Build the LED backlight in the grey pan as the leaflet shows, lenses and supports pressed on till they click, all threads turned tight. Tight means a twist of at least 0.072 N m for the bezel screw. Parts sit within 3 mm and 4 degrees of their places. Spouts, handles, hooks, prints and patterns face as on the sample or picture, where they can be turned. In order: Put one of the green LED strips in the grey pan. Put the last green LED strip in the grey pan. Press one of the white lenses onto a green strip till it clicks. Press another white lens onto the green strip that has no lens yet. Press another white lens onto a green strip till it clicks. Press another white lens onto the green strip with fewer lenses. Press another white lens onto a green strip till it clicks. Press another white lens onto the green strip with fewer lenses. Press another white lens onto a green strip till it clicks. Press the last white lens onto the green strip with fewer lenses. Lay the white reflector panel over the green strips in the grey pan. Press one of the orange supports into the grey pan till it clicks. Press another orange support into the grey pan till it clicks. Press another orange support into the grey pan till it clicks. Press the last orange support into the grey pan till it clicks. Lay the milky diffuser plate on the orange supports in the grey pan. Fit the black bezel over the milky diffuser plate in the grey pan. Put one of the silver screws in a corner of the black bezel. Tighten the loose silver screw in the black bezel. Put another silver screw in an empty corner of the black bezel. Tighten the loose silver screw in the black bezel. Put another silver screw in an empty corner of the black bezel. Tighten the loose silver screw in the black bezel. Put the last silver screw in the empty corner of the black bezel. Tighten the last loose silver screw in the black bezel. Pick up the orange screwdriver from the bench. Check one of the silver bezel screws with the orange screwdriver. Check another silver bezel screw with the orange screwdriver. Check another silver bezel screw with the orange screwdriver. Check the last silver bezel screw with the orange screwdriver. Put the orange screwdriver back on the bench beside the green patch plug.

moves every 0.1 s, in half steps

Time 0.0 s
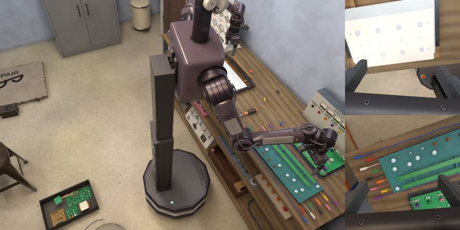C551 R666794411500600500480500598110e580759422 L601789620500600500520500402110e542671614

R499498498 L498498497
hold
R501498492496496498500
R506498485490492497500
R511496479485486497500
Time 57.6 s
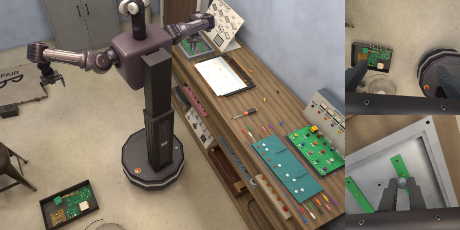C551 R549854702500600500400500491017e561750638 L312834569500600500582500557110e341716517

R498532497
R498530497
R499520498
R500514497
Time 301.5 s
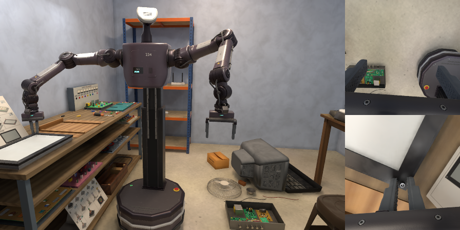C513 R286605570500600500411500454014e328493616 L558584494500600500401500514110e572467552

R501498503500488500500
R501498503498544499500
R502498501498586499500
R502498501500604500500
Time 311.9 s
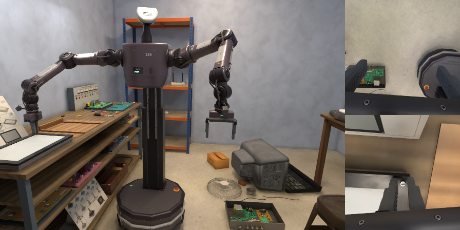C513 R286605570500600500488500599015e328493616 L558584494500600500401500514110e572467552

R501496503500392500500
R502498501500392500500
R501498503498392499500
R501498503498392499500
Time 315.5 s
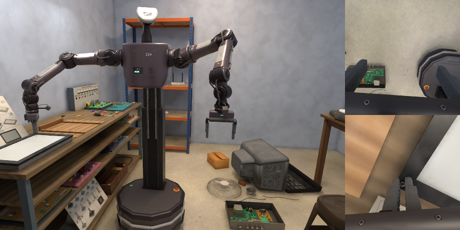C513 R286605570500600500538500408008e328493616 L558584494500600500401500514110e572467552

R500496500500522500500
hold
hold
R500496500497498501510
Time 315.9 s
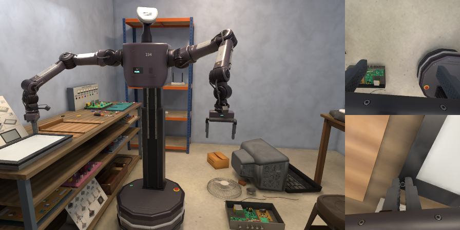C513 R286605570500600500534500406008e328494616 L558584494500600500401500514110e572467552

R500496500499490502507
R500496500499452502500
R502496501498412499500
R503498503500394500500
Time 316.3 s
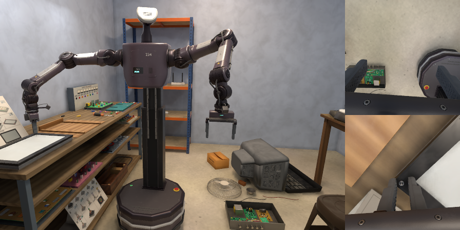C513 R286605570500600500572500430018e328493616 L558584494500600500401500514110e572467552

R501498503500392500500
R501498503500392500500
R503498503500392500500
R503498503499392502500
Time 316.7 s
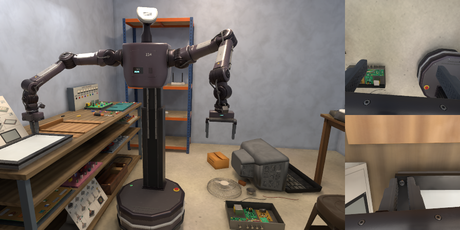C513 R286605570500600500600500505015e328494616 L558584494500600500401500514110e572467552

R501498503499392502500
R503498503500392500500
R504498501500392500500
R501498503500392500500
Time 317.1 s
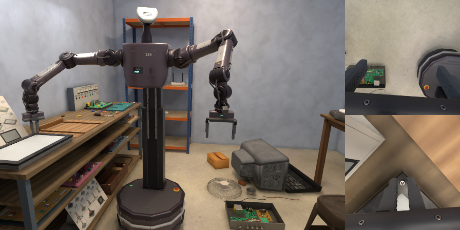C513 R286605570500600500564500577015e328493616 L558584494500600500401500514110e572467552

R501498503500392500500
R502498501500392500500
R502498501500392500500
R501498503500392500500
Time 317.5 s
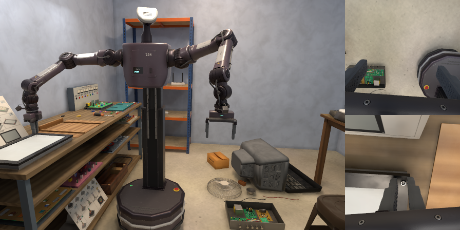C513 R286605570500600500488500599015e328494616 L558584494500600500401500514110e572467552

R501498503499392502500
R501498503499392502500
R503498503500392500500
R503498503500392500500
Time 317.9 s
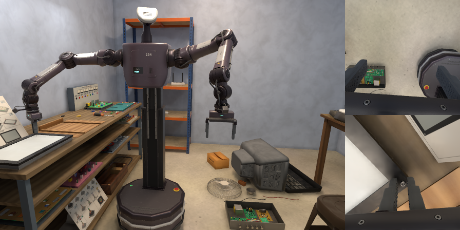C513 R286605570500600500419500559015e328493616 L558584494500600500401500514110e572467552

R501498503500392500500
R501498503500392500500
R504498501500392500500
R504498501500392500500
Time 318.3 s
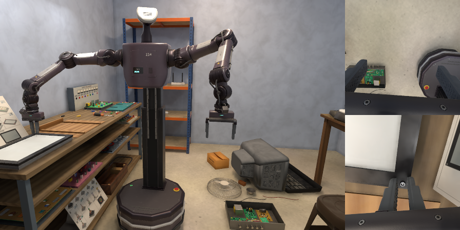C513 R286605570499600500402499480015e328493616 L558584494500600500401500514110e572467552

R502498501500400500485
R501498503500440500500
R501498503500488500500
R501498503500544500500
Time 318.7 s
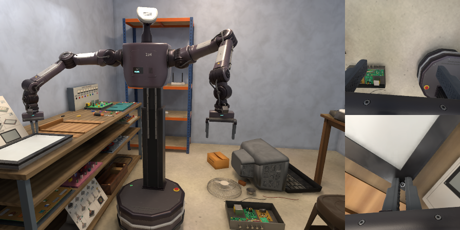C513 R286605570500600500412500452008e328493616 L558584494500600500401500514110e572467552

R501498503500586500500
R501498503500604500500
R503498503500608500500
R503498503500608500500
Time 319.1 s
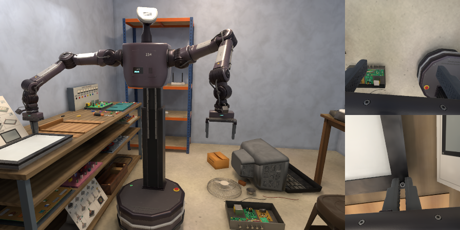C513 R286605570500600500404500528008e328493616 L558584494500600500401500514110e572467552

R503498503500608500500
R504498501500608500500
R504498501500608500500
R504496501500608500500
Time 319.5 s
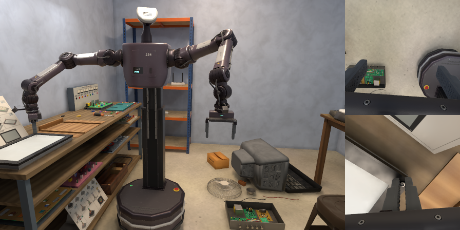C513 R285605570500600500455500589008e328494616 L558584494500600500401500514110e572467552

R504496501500608500500
R504496501500608500500
R504496501500608500500
R504496500500608500500
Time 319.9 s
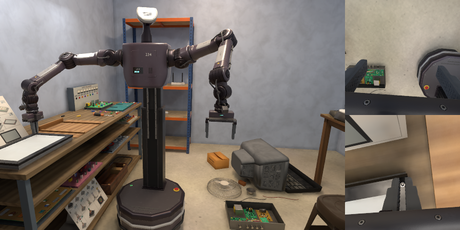C513 R285605570500600500535500594008e328494616 L558584494500600500401500514110e572467552

R504496500500608500500
R504496500499608502500
R504496500499608502500
R504496500498608499500
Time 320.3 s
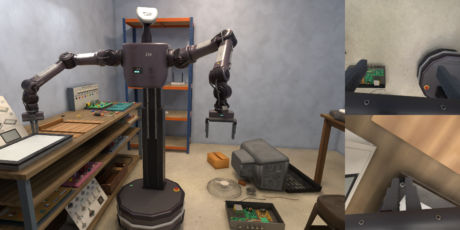C513 R286605570500600501592500538008e328493616 L558584494500600500401500514110e572467552

R504496500498608499500
R503496499498608499500
R503496499497608501500
R503496499499608502500
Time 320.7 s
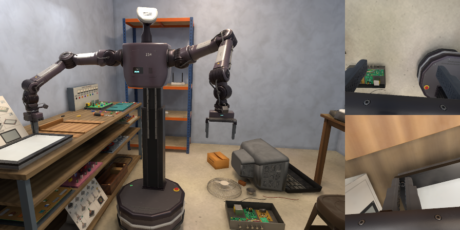C513 R286605570500600500591500458008e328493616 L558584494500600500401500514110e572467552

R503496499500608500500
R501496498498606499500
R501496498497600501500
R501496498497564501500
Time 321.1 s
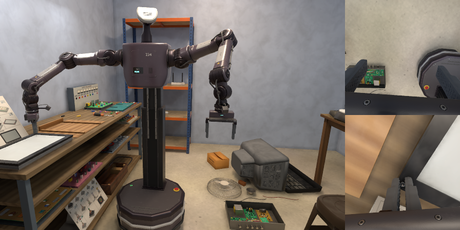C513 R286606570500600500538500407008e328494616 L558584494500600500401500514110e572467552

hold
hold
hold
R500496500500498500510
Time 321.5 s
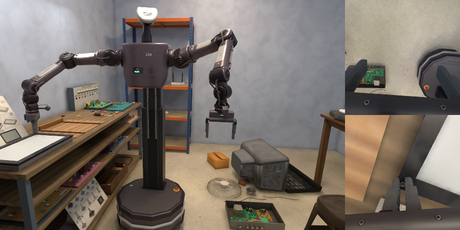C513 R286606570500600500534500406008e328493616 L558584494500600500401500514110e572467552

R500496500500490500507
R500496500499458502500
R500496500497424501500
R503498503500408500500
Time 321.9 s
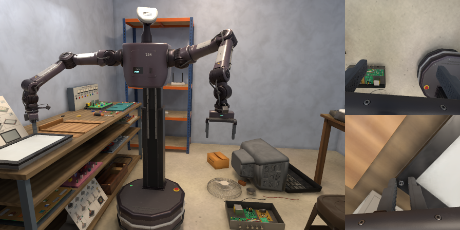C513 R286605570500600500568500426015e328493616 L558584494500600500401500514110e572467552

R503498503500406500500
R501498503500406500500
R501498503499406502500
R502498501500406500500
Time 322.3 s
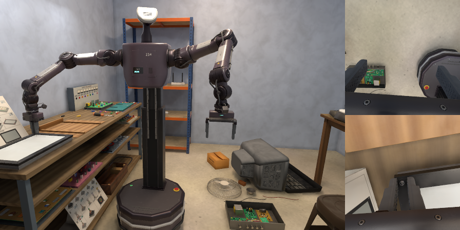C513 R286605570500600500599500489015e328493616 L558584494500600500401500514110e572467552

R501496503500406500500
R503498503500408500500
R503498503500414500485
R502498501500448500500
